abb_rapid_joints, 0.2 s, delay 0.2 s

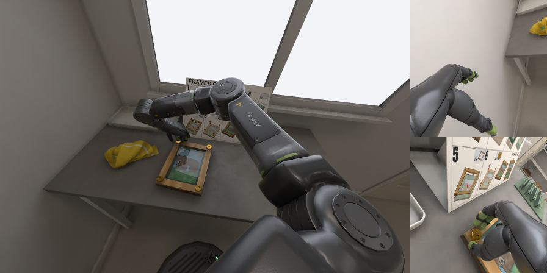R joints 99 21 -114 70 -94 104 -24, 543 -237 47, 0 0 -100, -33 -94 0, 31, tips 15 24 124, 24 71 125, 6 70 125, -10 40 62, -22 39 58. L joints 59 120 -19 124 114 -74 21, 298 407 348, 0 0 -100, -100 0 0, 96, tips 15 12 123, 21 -106 124, 4 -106 125, -13 -107 122, -28 -104 102. Torso joints 232. Base. Head -36 41. Camera 109 -48 542, 55 -45 -71, -59 -81 6
T_ROB_R: MoveAbsJ [99.3,21.3,-113.7,69.8,-93.6,104.5,-24.1], vmax, fine, tool0;
T_ROB_R: g_MoveTo 31.3;
T_ROB_R: Set_thumb [14.6,23.8,123.7];
T_ROB_R: Set_index [24.0,70.6,125.3];
T_ROB_R: Set_middle [5.7,69.6,125.1];
T_ROB_R: Set_ring [-10.0,40.0,62.3];
T_ROB_R: Set_little [-21.5,39.1,57.9];
T_ROB_L: MoveAbsJ [58.7,119.6,-19.4,124.1,113.7,-73.8,21.4], vmax, fine, tool0;
T_ROB_L: g_MoveTo 96.0;
T_ROB_L: Set_thumb [15.0,12.0,123.1];
T_ROB_L: Set_index [21.1,-105.6,124.2];
T_ROB_L: Set_middle [4.0,-106.2,125.3];
T_ROB_L: Set_ring [-12.6,-106.9,121.5];
T_ROB_L: Set_little [-28.2,-104.4,102.2];
Set_torso [232.2];
Set_base [0.0,0.0,0.0];
Set_head [-36.1,40.5];

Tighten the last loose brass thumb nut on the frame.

T_ROB_R: MoveAbsJ [100.3,21.9,-113.4,70.9,-93.3,105.0,-24.1], vmax, fine, tool0;
T_ROB_R: g_MoveTo 31.1;
T_ROB_R: Set_thumb [14.6,23.7,124.7];
T_ROB_R: Set_index [24.0,70.3,125.4];
T_ROB_R: Set_middle [6.3,69.6,125.1];
T_ROB_R: Set_ring [-10.0,40.0,66.3];
T_ROB_R: Set_little [-21.5,39.1,59.8];
Set_base [0.1,0.0,0.0];
